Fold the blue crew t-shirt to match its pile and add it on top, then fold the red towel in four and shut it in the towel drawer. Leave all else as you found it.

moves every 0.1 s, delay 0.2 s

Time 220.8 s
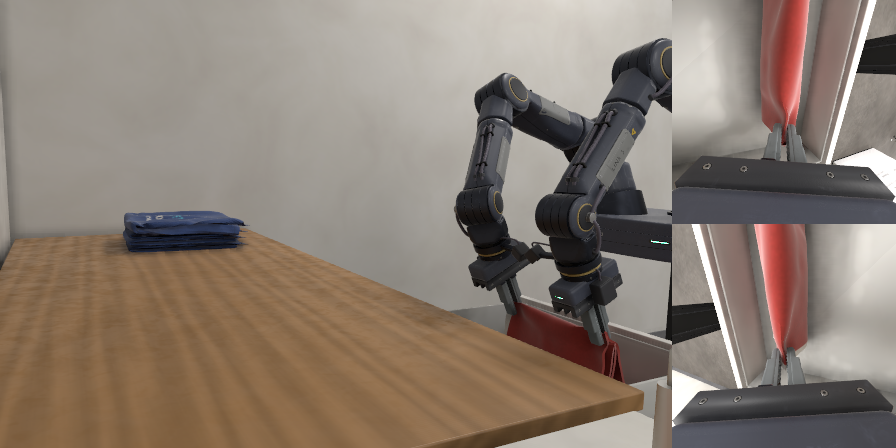C506 R587572525537591518418541460008e589465567 L609572480537591518582459540007e632460498

R498501499499500501500 L498501499
L500500500500500501500
R501499501
R501498501500500501500
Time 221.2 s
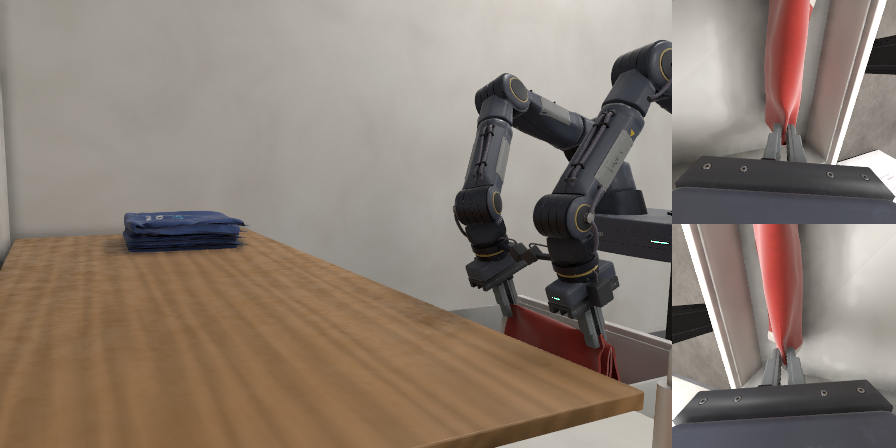C506 R586573524536592517417540460008e589466567 L608573479535592517583461541007e632460498

hold
hold
hold
R499500500499500501500 L499500499
R497501499499500502500 L497500499499500501500
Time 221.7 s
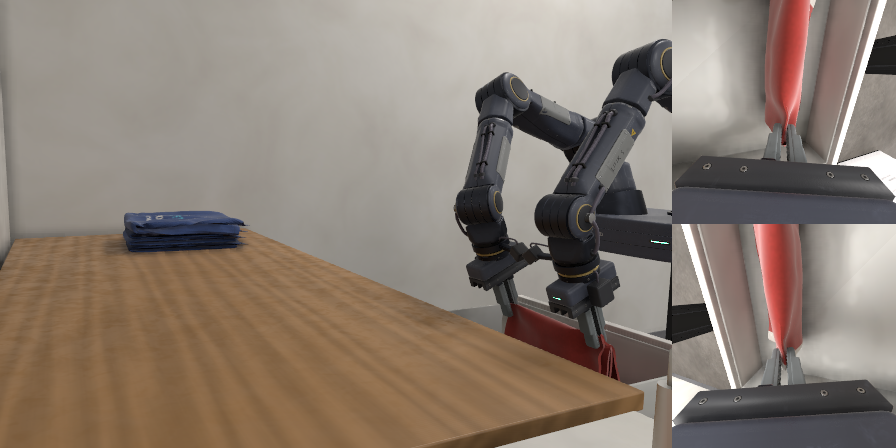C506 R586573524535592517417539460008e589465567 L608573479535592517583461541007e632460498

R495502498499500503500 L495502498499500502500
R493503497499500504500 L493503497498501503500e498505503
R491504496498500505500 L491504496498500504500e498505503
R489505495497500505500 L490505496498500505500
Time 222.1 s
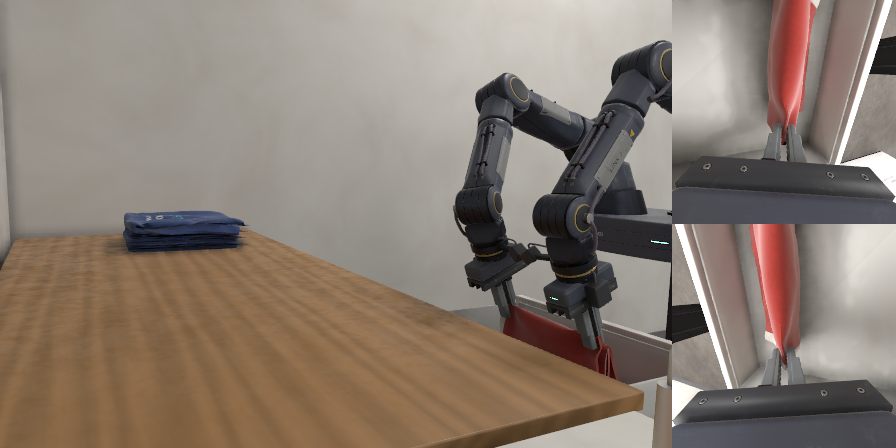C506 R584574523532593516416536459008e589465566 L606574478533593516584463541007e631461498

R489506495497500506500 L489506495498500506500
R489507495497500506500 L489507495497500506500
R490507495497500506500 L490507495497500505500
R490508496497500506500 L491507496497500505500
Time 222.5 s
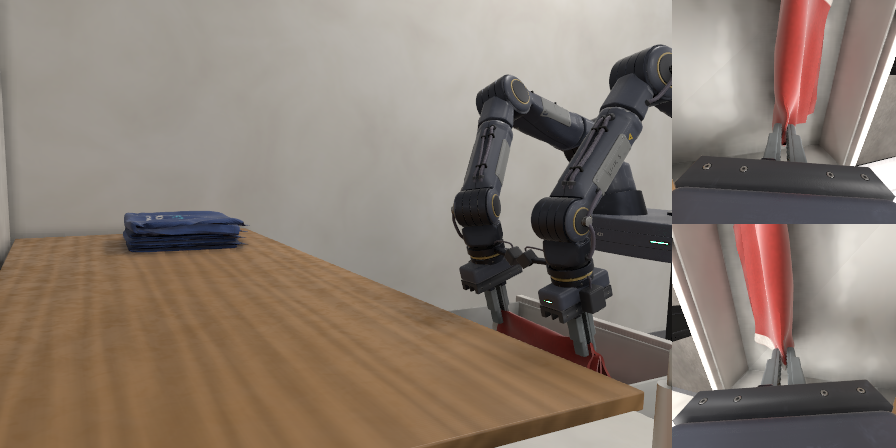C506 R579576521526596513414529458008e589466566 L601577476526596513586471542007e631463498

R491509496497500506500 L491509496497500505500
R492509495497500506500 L491509496497500505500
R492509496498500505500 L492510496498500505500
R492510497498500505500 L492510496498500506500
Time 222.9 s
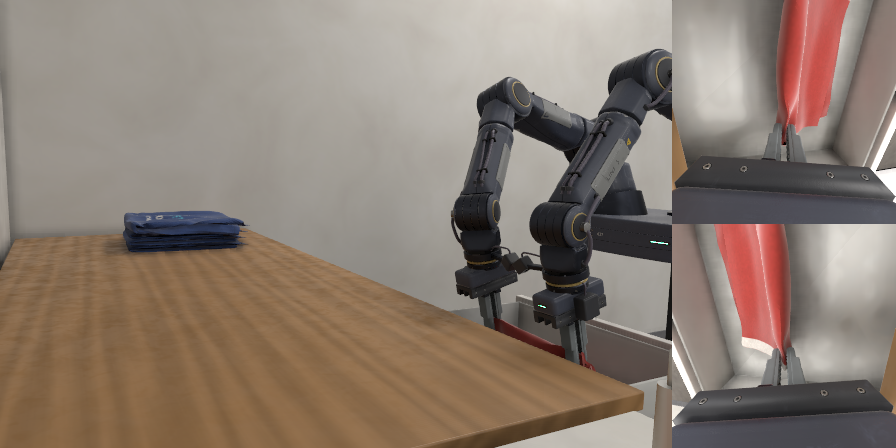C506 R575580519519598509412521457008e590468565 L597580474520598509588478543007e630465498

R493511497497500506500 L494510497498500505500
R494511497497500506500 L494510498497500505500
R495511497498500505500 L495511498497500505500
R495511498498500505500 L495512498498500505500
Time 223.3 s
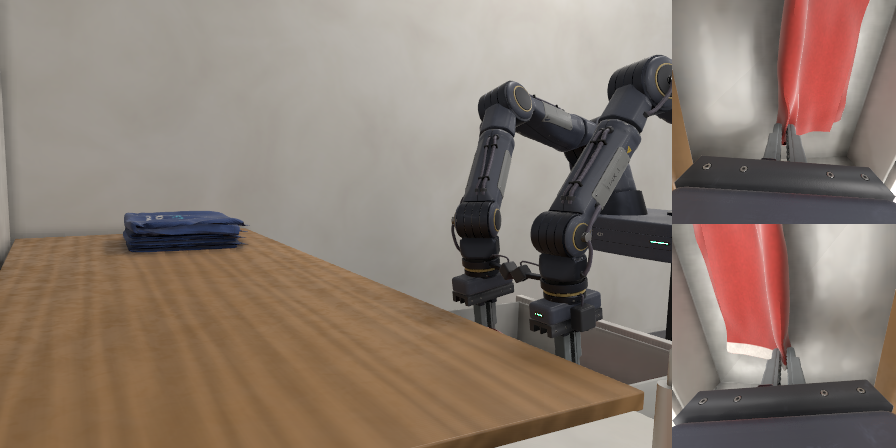C506 R572585518512599506411513457008e590470563 L594585472513599506589486543007e630467497

R495512498498500505500 L496512498498500504500
R496512499498500504500 L496511498498500504500
R497511499498500504500 L497510499498500504500
R497508499498501504500 L498508499498500504500
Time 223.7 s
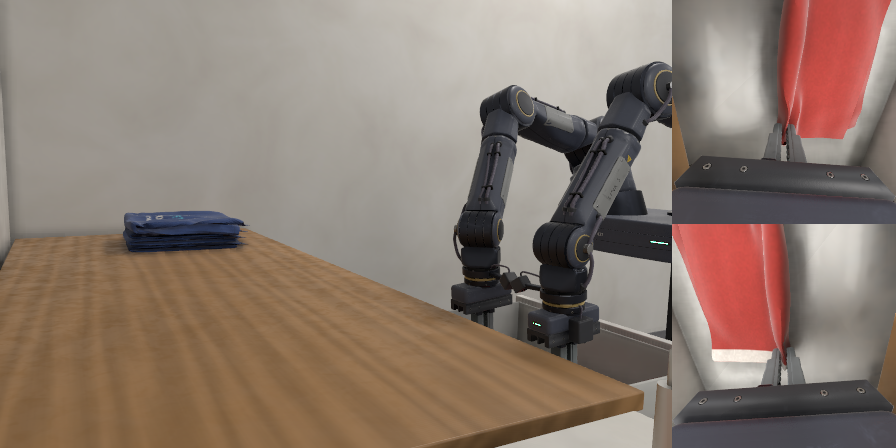C506 R570590517506600504410507456008e590473561 L592590471507600503590492544007e629470497

R499506499 L498506500
R500504500499500502500 L499504500
R500502501 L500502500500500501500
hold
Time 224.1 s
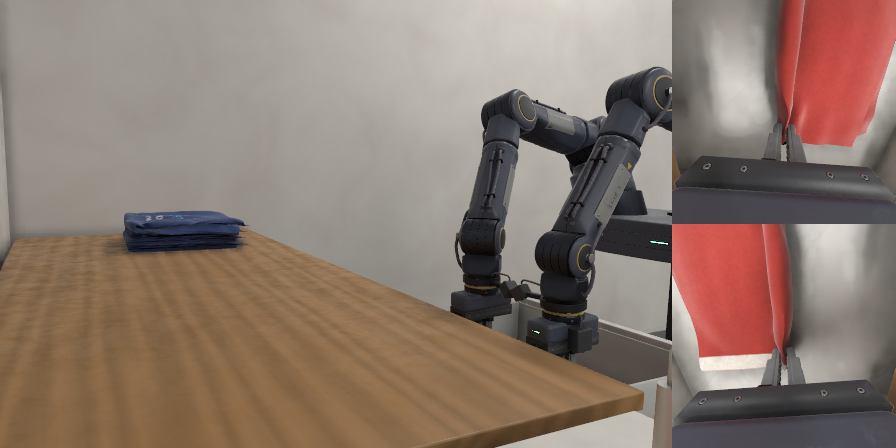C506 R569593516503600502410503457008e591474560 L591593471504600502590496544007e629472496

hold
hold
R500499500499500501510 L500499500499500502505
R498498499498500503515 L499499499498500503517
R496498498497500506500 L497498499497500506500
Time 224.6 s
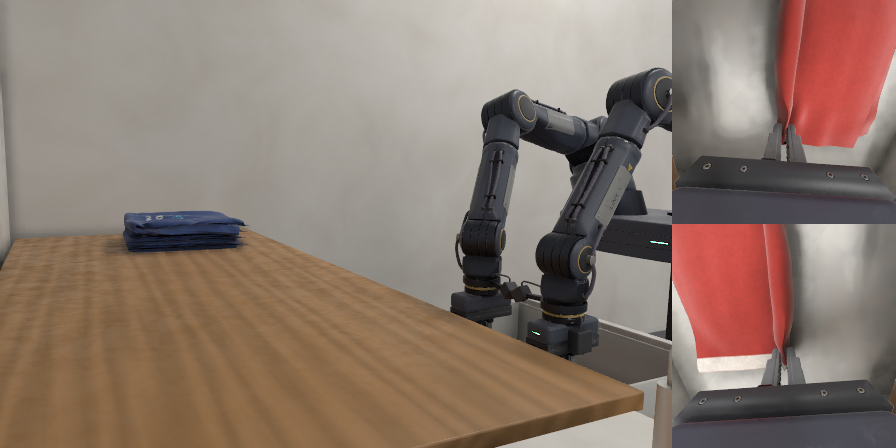C506 R569593516502600502410503457008e591474561 L591593471503600502590496544007e629471496

R495497498496500507519 L495497498496500508524
R495496498496499508500 L494496498496500508500
R495495497496500509505 L494496498496500508506
R494496497496500509500 L494496497496500509500
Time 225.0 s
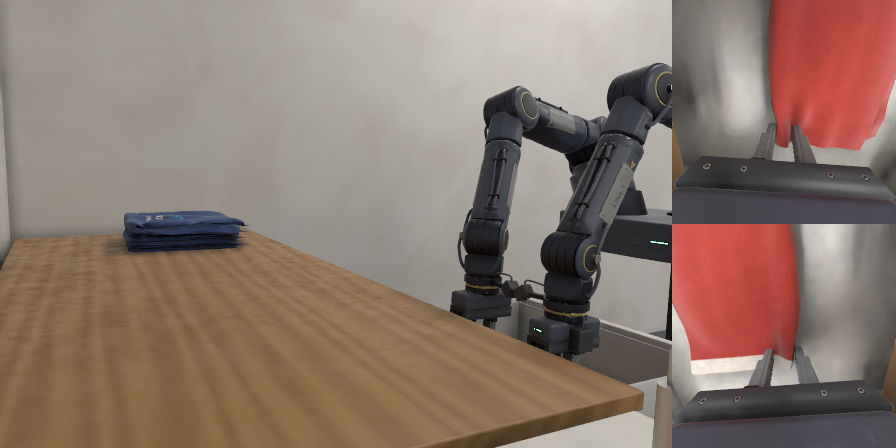C506 R567593515495600497410494457031e593471559 L589593470494600497590506544031e630468496

R494496497496500508500 L494496497496500509500
R493496497496500508500 L494496496496500508500
R493496496496500509500 L493496497496500508500
R493496496496500509500 L492496496496500509500
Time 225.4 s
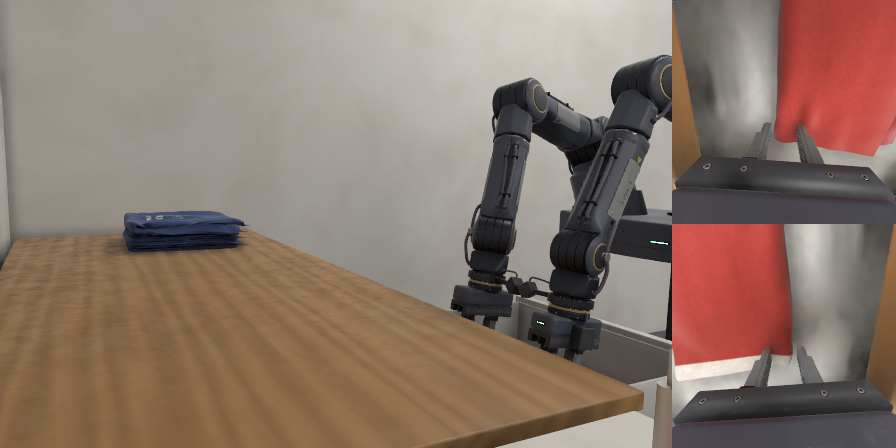C506 R565591514483598492412481457036e597467555 L587591469483598492588519543036e631466495

R493496497496500508500 L492496497496500508500
R492497497496500508500 L492496496495500508500
R491497497496500509500 L492497497495500508500
R492498496496500509500 L492497496496500509500
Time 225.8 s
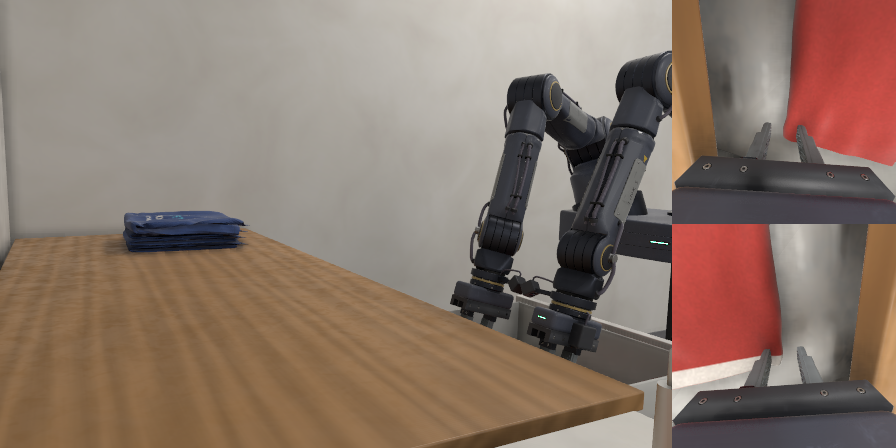C506 R561590512472595486415469459036e604466549 L583590467472595486585531542036e632465494

R492497496496500508500 L492497496497500508500
R493498497497500507500 L493497496497500507500
R495497498498500505500 L495498498497500505500
R498498499499500503500 L498499499498500503500
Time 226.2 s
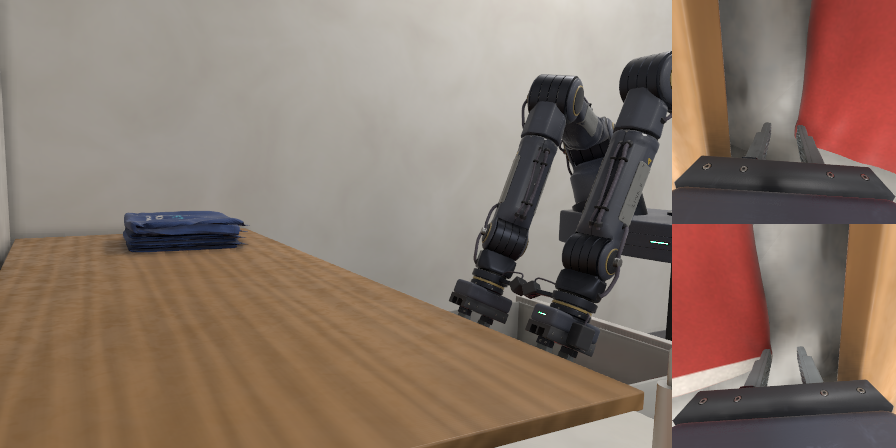C506 R558589510461590481419457461036e612467542 L580589465461590481581543540036e633465491

R499498500499500501500
hold
hold
R503496502 L502495502
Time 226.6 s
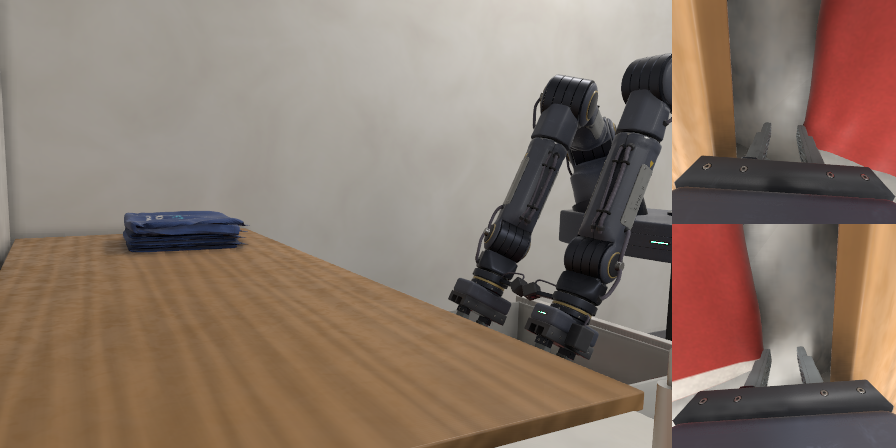C506 R557589510458588479420453461036e614468541 L579589465458588479579547539036e633465491

R505491503 L504490503
R507484504 L507483504501500499500
R509479505501500499500 L509479505
R513475506502500498500 L512474507502500498500
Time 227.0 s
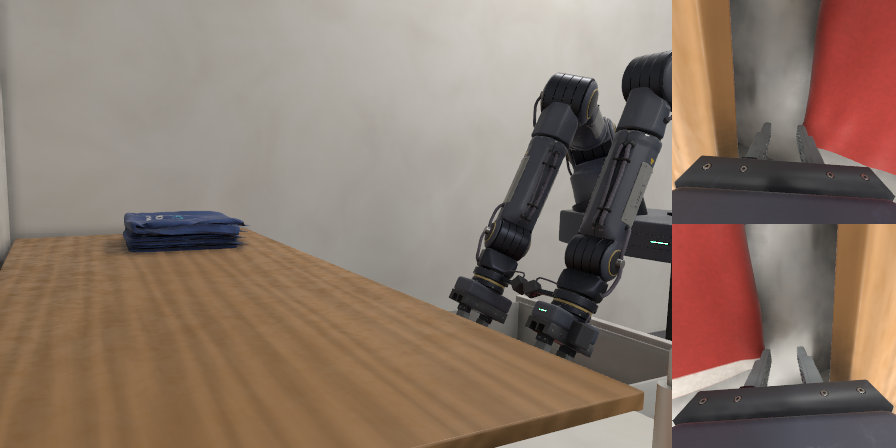C506 R558587511458588479420453461036e616465541 L580587465458588479580547539036e634462491

R515471507502500496500 L515471509502500496500
R518469509503500494500 L518468509503500493500
R519469510504500492497 L519469510504500491500
R520471510504500491500 L519471510504500491500
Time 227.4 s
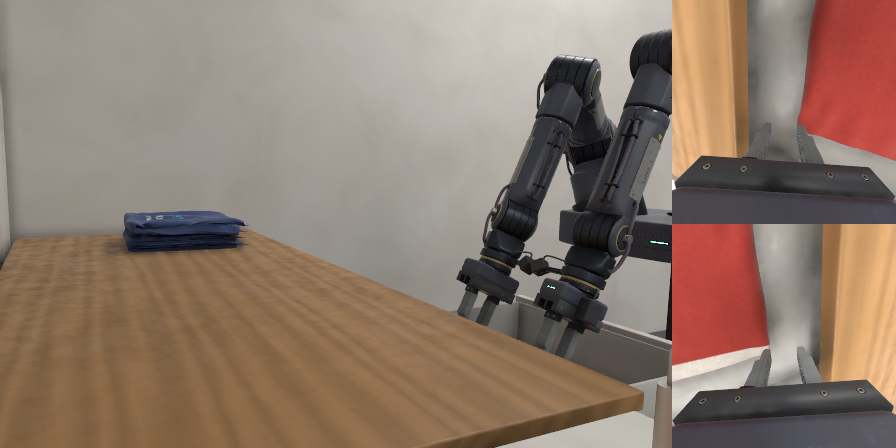C506 R563576513462590481419457460036e615452547 L585576468462591482581542540036e638450494

R520471510504500490500 L520472510504500491497e510475516
R521471511505500490500 L521470510505500491500e511475517
R521471511505500490500 L522470511505500490500e512477516
R523472511506500488500 L523471511505500489500e512480514
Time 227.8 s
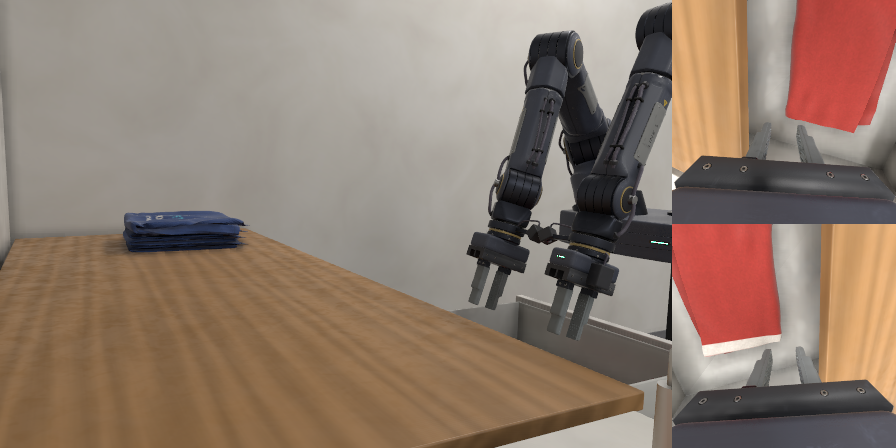C506 R571564517473595487414470458033e610440559 L592564472473596487586530542036e642438500

R523473511506500487500 L523473511506500487500e510484513
R521475510506500487500 L521476510506500487500
R518480509505500489500 L518480508505500489500
R514486507504500492500 L514485506504500492500
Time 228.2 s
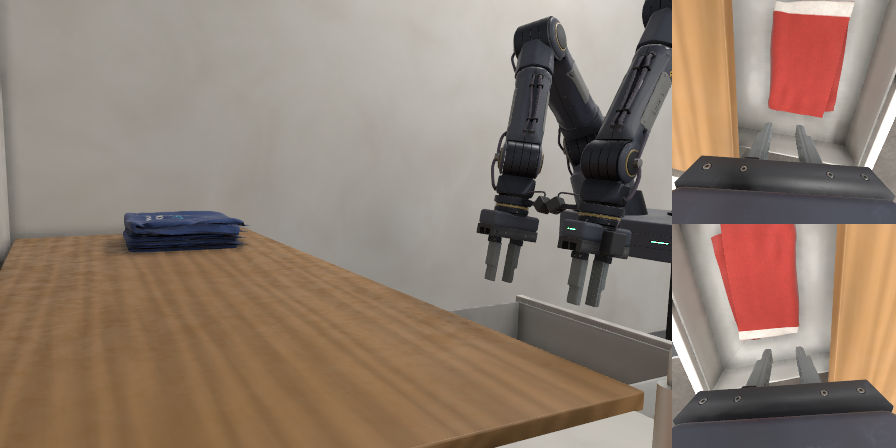C506 R580553521489599495411488456033e606433571 L601553476489599495589512544033e647431506

R511489505503500494500 L511489505503500494500
R506494503 L506494503
hold
hold
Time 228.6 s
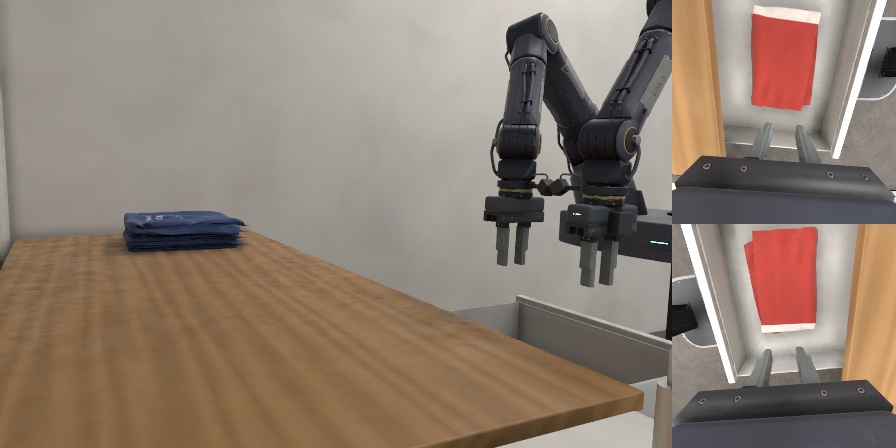C506 R585547524499600500410499456033e605432574 L607547479499600500590500544033e649428507

hold
R500498502500502500500 L504499504
R500495505500503500505 L507499508500500500496
R499492508500504500500 L511500513
R499491510500506500512 L514500516500500500492
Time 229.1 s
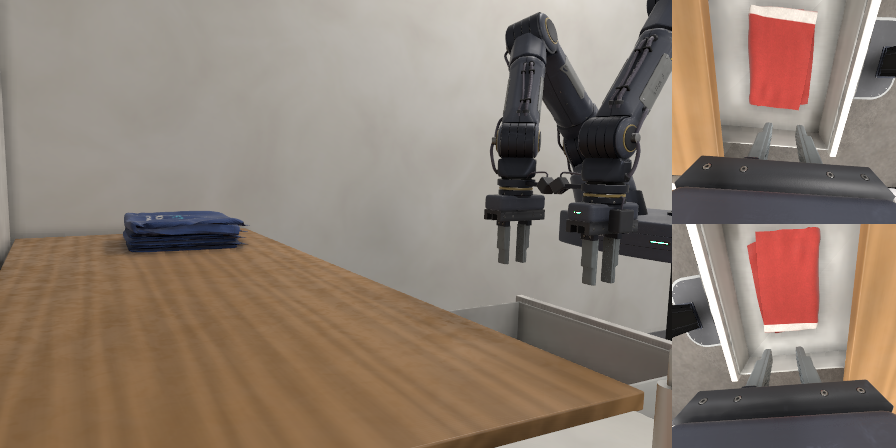C506 R585547524500600500410500457033e606431575 L607547479500600500590500544033e650428508

R497488514500508500500 L519500521
R497486518500509500506 L522500525500500500496
R497485521500510500500 L523501526e507491514
R497485522500511500507 L523501526500500500495e506492514
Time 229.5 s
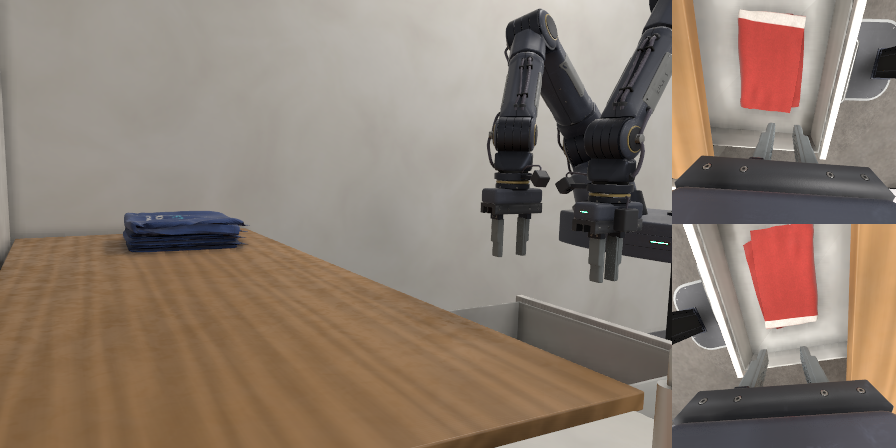C506 R584543529500600500406500465050e607427579 L614547486500600500590500544021e653424511

R497485523500511500500 L522502526e506493513
R497485525500511500508 L523503527500500500495e506494512
R497485527500511500500 L522504526e506495512
R498485528500512500506 L522504525e505496511
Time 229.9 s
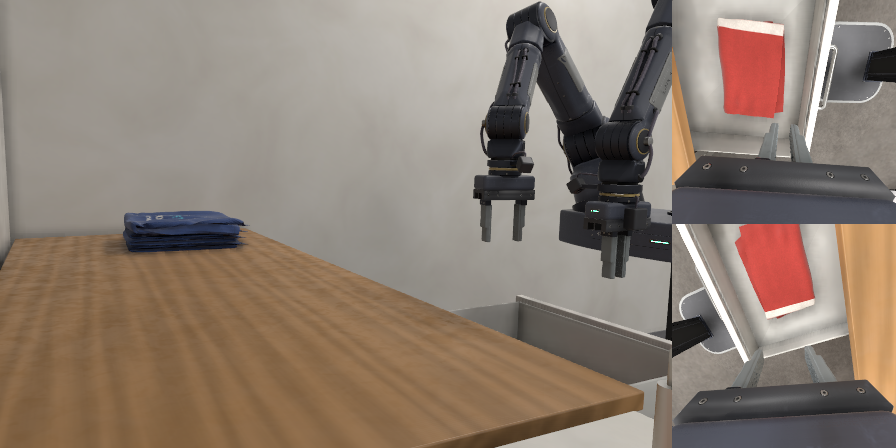C506 R582537538500600500402500480064e609422587 L622548497500600500590500544011e656421517

R498486529500513500500 L521507525e501499510
R498487529500514500506 L520510525500500500497e497501509
R498488529500514500500 L519515523e493506508
R499489530500514500506 L518518522501501500494e489510505
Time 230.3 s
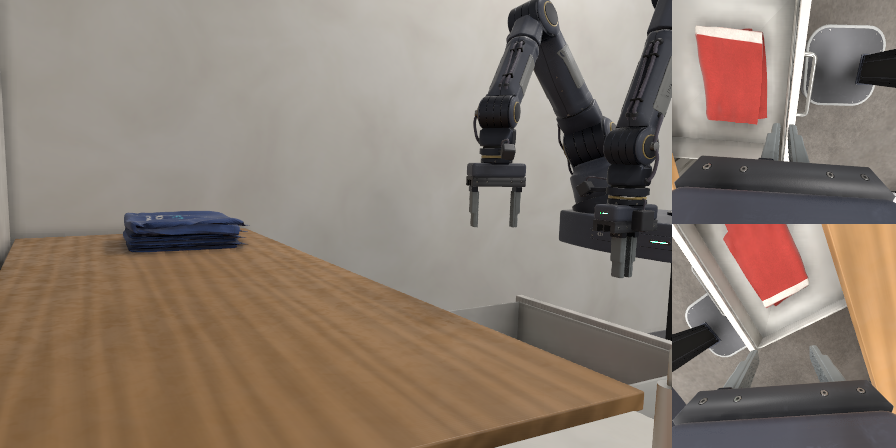C506 R581531549500600499400500498077e613417596 L631551508500600500590500544006e657420521

R500490531500513499500 L517522519e484514502
R500489531500514500509 L514525516500500500500e479518499
R499489532501515500500 L510528511
R500489531501515500509 L505528506
